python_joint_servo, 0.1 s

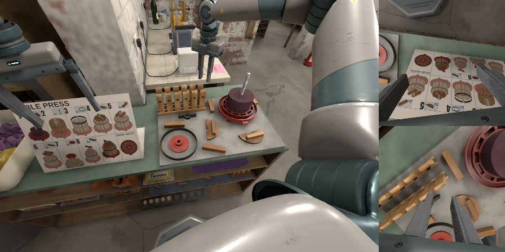R joints 119 46 -123 87 -70 80 94, 656 -376 234, 0 0 -100, -88 -48 0, 33. L joints 112 35 -88 111 -68 97 -103, 521 143 333, 0 0 -100, 0 100 0, 128. Torso joints 669. Base. Camera 125 -35 610, 58 -28 -76, -44 -90 0
right.servo_j([2.078, 0.810, -2.154, 1.518, -1.216, 1.399, 1.647])
right.gripper.move(0.033)
left.servo_j([1.950, 0.617, -1.540, 1.935, -1.193, 1.691, -1.796])
left.gripper.move(0.128)
torso.move(0.669)
base.move(0.000, 0.000, 0.000)

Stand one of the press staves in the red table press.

right.servo_j([2.047, 0.801, -2.179, 1.507, -1.222, 1.351, 2.099])
left.servo_j([1.951, 0.616, -1.539, 1.933, -1.192, 1.692, -1.796])
